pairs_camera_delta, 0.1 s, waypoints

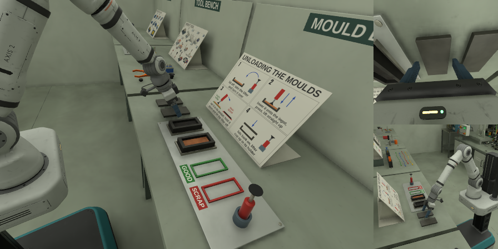R -50 -70 834, 32 67 67, -36 -57 74, 78. Base. Camera 452, 9 -81 -58

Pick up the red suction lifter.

position x=+5 y=-23 z=-53 rotation rx=-1.6 ry=-4.5 rz=-8.8 grip=-32 | base forward=+1 left=+0 turn_left=+0.0
